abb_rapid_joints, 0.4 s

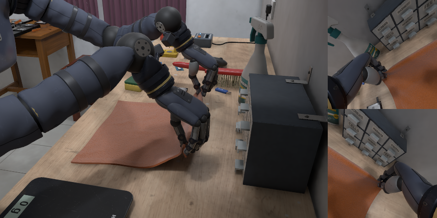R joints 63 22 -61 87 34 -82 52, 645 -77 874, 0 0 -100, 100 2 0, 0, tips 15 38 124, 22 51 126, 4 51 125, -13 47 121, -28 49 109. L joints 50 31 -41 92 31 -84 37, 643 200 872, 0 0 -100, -100 -3 0, 0, tips 15 -38 124, 21 -52 126, 4 -50 126, -13 -47 122, -28 -49 109. Torso joints 630. Camera 710 -601 1233, -20 86 -47, 98 22 0
T_ROB_R: MoveAbsJ [63.1,21.9,-61.1,87.0,33.8,-82.4,52.2], vmax, fine, tool0;
T_ROB_R: g_MoveTo 0.0;
T_ROB_R: Set_thumb [14.9,37.9,124.4];
T_ROB_R: Set_index [21.7,50.8,125.8];
T_ROB_R: Set_middle [3.6,50.6,125.0];
T_ROB_R: Set_ring [-12.5,47.1,121.2];
T_ROB_R: Set_little [-27.8,48.9,109.4];
T_ROB_L: MoveAbsJ [50.4,30.8,-40.9,92.3,31.3,-83.9,37.1], vmax, fine, tool0;
T_ROB_L: g_MoveTo 0.0;
T_ROB_L: Set_thumb [14.6,-38.5,123.7];
T_ROB_L: Set_index [21.3,-51.8,126.1];
T_ROB_L: Set_middle [3.6,-50.5,125.5];
T_ROB_L: Set_ring [-12.5,-46.5,122.0];
T_ROB_L: Set_little [-27.7,-48.9,109.4];
Set_torso [629.7];

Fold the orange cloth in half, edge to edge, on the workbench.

T_ROB_R: MoveAbsJ [63.7,21.4,-60.8,86.1,34.1,-82.5,51.6], vmax, fine, tool0;
T_ROB_R: Set_thumb [23.1,85.5,93.1];
T_ROB_R: Set_index [17.3,22.2,109.7];
T_ROB_R: Set_middle [5.2,37.5,117.2];
T_ROB_R: Set_ring [-12.5,46.9,121.1];
T_ROB_R: Set_little [-27.5,48.4,109.3];
T_ROB_L: MoveAbsJ [51.2,30.3,-40.8,91.5,31.5,-84.1,36.7], vmax, fine, tool0;
T_ROB_L: Set_thumb [22.3,-84.2,94.6];
T_ROB_L: Set_index [18.1,-22.0,110.0];
T_ROB_L: Set_middle [5.6,-36.2,117.2];
T_ROB_L: Set_ring [-12.5,-46.4,122.0];
T_ROB_L: Set_little [-27.5,-48.5,109.3];
